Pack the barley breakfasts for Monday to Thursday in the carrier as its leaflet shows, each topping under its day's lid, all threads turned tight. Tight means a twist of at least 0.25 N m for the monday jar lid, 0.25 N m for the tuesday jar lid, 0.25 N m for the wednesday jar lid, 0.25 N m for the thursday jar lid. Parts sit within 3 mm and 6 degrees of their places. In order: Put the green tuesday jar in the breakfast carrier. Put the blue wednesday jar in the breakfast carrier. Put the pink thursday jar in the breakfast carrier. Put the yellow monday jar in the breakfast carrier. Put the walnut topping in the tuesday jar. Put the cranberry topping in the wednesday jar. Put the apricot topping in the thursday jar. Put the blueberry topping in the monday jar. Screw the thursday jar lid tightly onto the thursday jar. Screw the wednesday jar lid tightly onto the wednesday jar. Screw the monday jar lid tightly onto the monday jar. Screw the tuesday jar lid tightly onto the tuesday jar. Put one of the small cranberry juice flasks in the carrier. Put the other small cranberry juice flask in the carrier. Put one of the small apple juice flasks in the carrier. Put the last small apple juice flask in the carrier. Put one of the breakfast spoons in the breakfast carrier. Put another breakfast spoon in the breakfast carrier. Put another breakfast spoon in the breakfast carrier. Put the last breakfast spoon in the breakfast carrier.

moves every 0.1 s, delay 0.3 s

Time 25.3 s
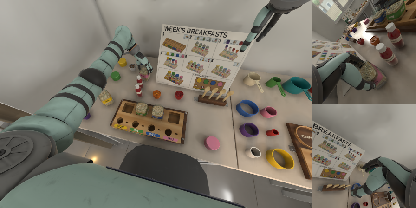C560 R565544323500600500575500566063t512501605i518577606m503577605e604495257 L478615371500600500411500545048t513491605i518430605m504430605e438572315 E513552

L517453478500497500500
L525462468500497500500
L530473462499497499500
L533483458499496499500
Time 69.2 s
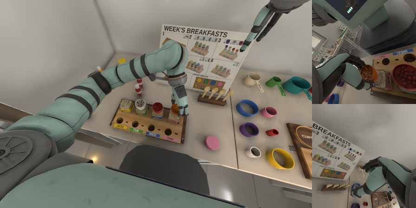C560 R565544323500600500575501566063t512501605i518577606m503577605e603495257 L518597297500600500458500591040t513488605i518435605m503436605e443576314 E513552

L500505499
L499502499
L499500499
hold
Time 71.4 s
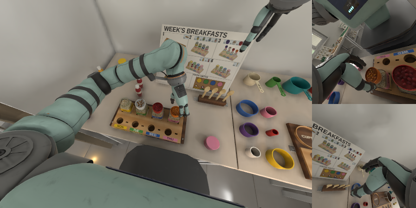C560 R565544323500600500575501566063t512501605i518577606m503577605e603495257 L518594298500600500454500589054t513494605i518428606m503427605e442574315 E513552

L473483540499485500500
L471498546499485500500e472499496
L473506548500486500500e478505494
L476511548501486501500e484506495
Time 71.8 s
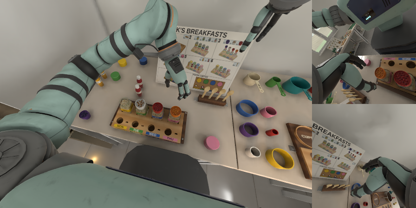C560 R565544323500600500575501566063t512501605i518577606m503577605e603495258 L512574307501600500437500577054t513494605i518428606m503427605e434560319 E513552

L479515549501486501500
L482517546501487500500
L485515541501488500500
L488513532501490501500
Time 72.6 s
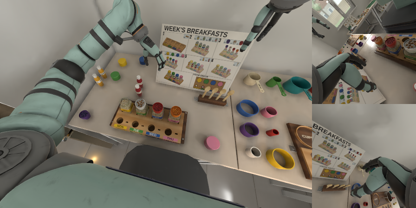C560 R565544323500600500575500566063t512501605i518577606m503577605e604495257 L494583346501600499411501546054t513494605i518428606m503427605e422563315 E513552

hold
hold
B496499500
B484498500
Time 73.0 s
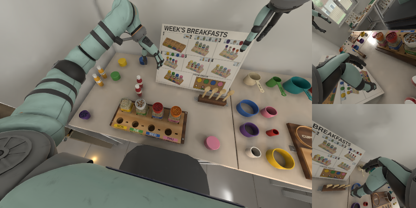C560 R565544323500600500575500566063t512501605i518577606m503577605e604495257 L492584350501600499410501543054t513494605i518428606m503427605e422563315 E513552

B469496500
B457494500
B452493500
B452493500
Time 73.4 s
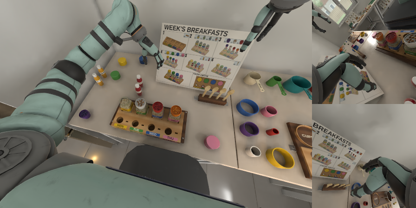C561 R564545322500600499575501566063t512501605i518577606m503577605e603495255 L492585349500600499410501543054t513494605i518428606m503427605e422563313 E513552

B460494500
B474497500
B490499499
B500499493
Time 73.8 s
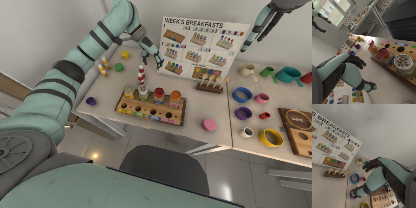C560 R564543322500600500575500566063t512501605i518577606m503577605e604495258 L493584349501600500410500543054t513494605i518428606m503427605e422563317 E513552

B505498483
B507497473
B508496462
B509495452
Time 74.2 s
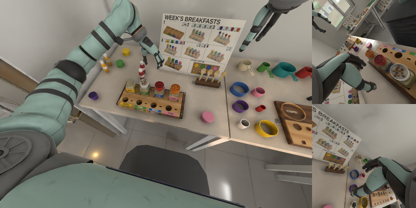C560 R565544324500600500575500566063t512501605i518577606m503577605e604496259 L493584351501600500410501543054t513494605i518428606m503427605e424563318 E513552

B512494444
B514493437
B514493431
B515492427
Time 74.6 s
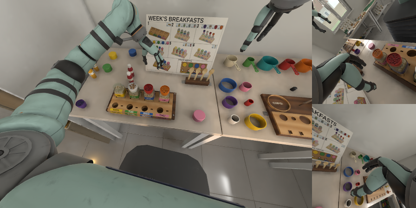C560 R565544322500600500575500566063t512501605i518577606m503577605e604495257 L493584349501600500410501543054t513494605i518428606m503427605e422563316 E513552

B516492425
L501497497 B516491423
B516491424
B515492427
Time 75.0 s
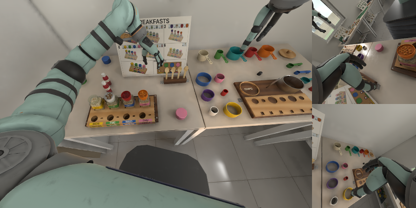C560 R565544323500600499575501566063t512501605i518577606m503577605e604495257 L493585349501600499410501543054t513494605i518428606m503427605e423563315 E513552

B514493431
B513493436
B512494444
B510495452
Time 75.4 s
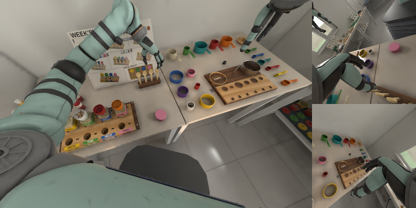C560 R564544322500600500575501566063t512501605i518577606m503577605e603495257 L493584349500600499410501543054t513494605i518428606m503427605e422563315 E513552

B508496461
B506497471
B504498482
hold
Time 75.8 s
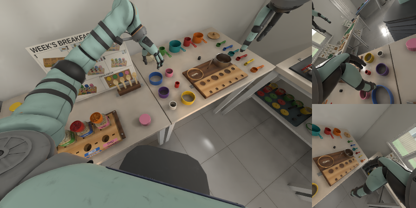C560 R564544322500600500575501566063t512501605i518577606m503577605e604495255 L493584349500600499410501543054t513494605i518428606m503427605e424563317 E513552

hold
hold
B500500500 E508498
E531494
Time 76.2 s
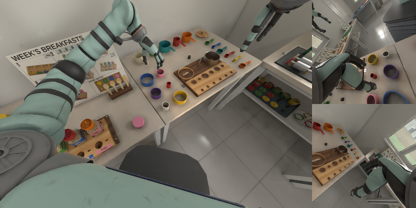C560 R564544322500600500575501566063t512501605i518577606m503577605e603495257 L492584349500600500410500543054t513494605i518428606m503427605e422563315 E513552

E563487
E595480
E618475
E628474
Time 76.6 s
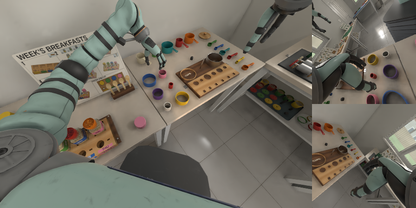C560 R568544320500600500577500563063t512501605i518577606m503577605e605495253 L497585350501600500411501546054t513494605i518428606m503427605e426563318 E515552

E621475
E599480
E565487
hold
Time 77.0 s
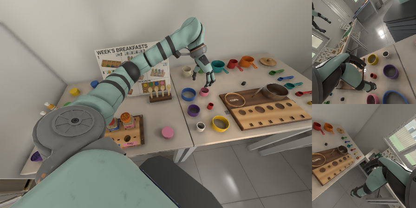C552 R601547278500600500598500522063t512501605i518577606m503577605e603498202 L551587337500600499442501581054t513494605i518428606m503427605e473566341 E542546

hold
hold
hold
hold
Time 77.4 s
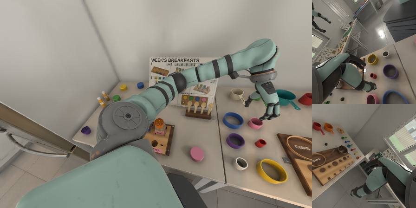C545 R611549239500600500599500487063t512501605i518577606m503577605e587500167 L585589312500600499473501596054t513494605i518428606m503427605e513568342 E562542

hold
L487494506500495500500t500501500i500498500m500499500
L474489515500490500500t500502500m500498500
L461486523500485500500
L453483528500481500500
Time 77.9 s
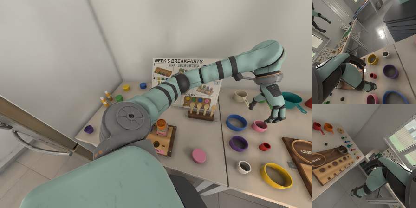C545 R611549238500600500599500485063t512501605i518577606m503577605e586500166 L586589310500600499475501597054t513494605i518428606m503427605e514568342 E563542

L449481530500479500500
L449481530499479501500
L450481530499480501500e436480508
L450481530499480501500e435475501
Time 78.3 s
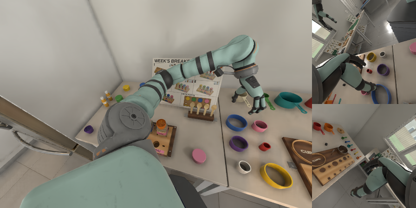C545 R611549238499600500599501485063t512501605i518577606m503577605e586500166 L571584320501600500454501589057t513496605i518426606m503426605e495566352 E563542

L449481530499479501500e434468494
L449481529500479502500e439473488
L451482527500481502500e451491486
L452482526500481501500e461510486
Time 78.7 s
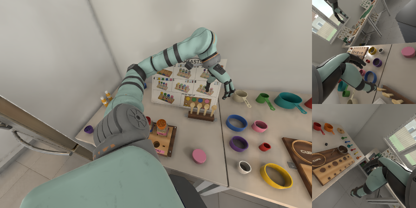C545 R612549238499600500599501485063t512501605i518577606m503577605e587501166 L549576333502600499428502570057t513496605i518426606m503425605e465557356 E563542

L452481528500480501500
L450480530500479502500
L449481529500479502500
L449482528501479502500
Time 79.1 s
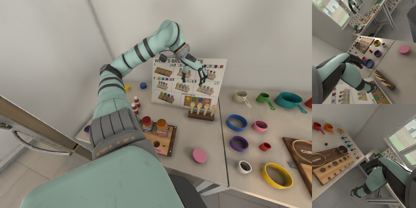C545 R612549238499600500599501485063t512501605i518577606m503577605e587500166 L528568346502600499410502544058t513496605i518426606m503425605e441554350 E563542

L447485525501479502500
L444489522500479502500
L442495515500479502500
L441502508500480501500
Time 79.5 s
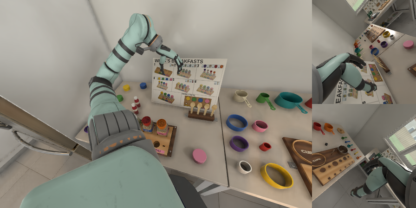C545 R612549238499600500599501485063t512501605i518577606m503577605e587500166 L506561360502600499401502514058t513496605i518426606m503425605e428560343 E563542

L440509501500480501500e472521467
L441515494500479502500e474524463
L443520489500479502500
L445523485500479501500
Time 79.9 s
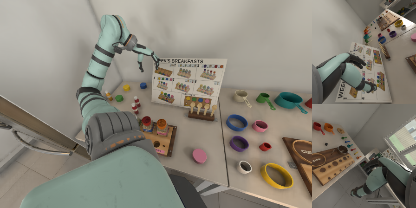C545 R612549238499600500599501485063t512501605i518577606m503577605e587500166 L481559367502600500402502482058t513496605i518426606m503425605e416565332 E563542

L448525482499479501500e484526452
L449527480499479501500e490528451
L448527480499479501500e496528452
L448527480499479501500
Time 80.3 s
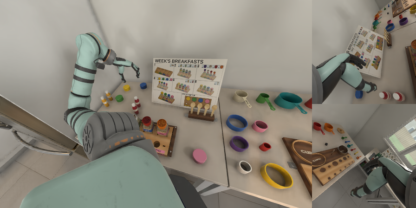C545 R612549238499600500599500485063t512501605i518577606m503577605e588501166 L456568364502600501412502452058t513496605i518426606m503425605e405577313 E563542

L449527480500479501500
L449528480500479501500e512525463
L449528480499479501500e516525469
L449528480499479501500e517522474
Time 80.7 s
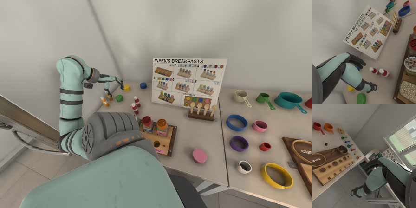C545 R612549238500600500599500485063t512501605i518577606m503577605e587501166 L436579357501600500429501430058t513496605i518426606m503425605e403590292 E563542

L449527480499479501500e519522480
L449528479499479501500e520521488
L448528479499479501500e520519494
L449528480499479501500e519517501
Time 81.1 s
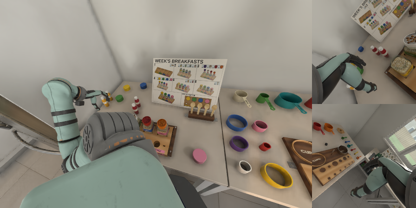C545 R612549238500600500599500485063t512501605i518577606m503577605e588501167 L414592349501600501455501411058t513496605i518426606m503425605e410601278 E563542

L455525482499481501500e516514505
L462521484499485501500e512510507
L472515488499489502500
L482509492500492501500
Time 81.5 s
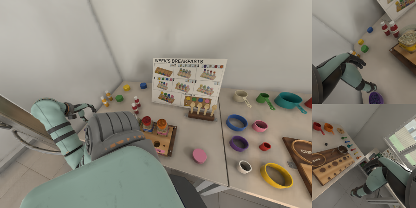C545 R612549238500600500599500485063t512501605i518577606m503577605e588501167 L389606339501600501489501401058t513496605i518426606m503425605e419609275 E563542

L490505495500495501500
L495502497
hold
L499499499
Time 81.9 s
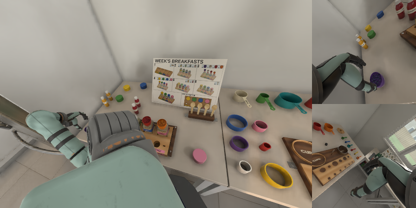C545 R612549238500600500599500485063t512501605i518577606m503577605e588501167 L377613334501600500507500400058t513496605i518426606m503425605e422612277 E563542

hold
hold
L500504500
L500510500
L500516500e511508508
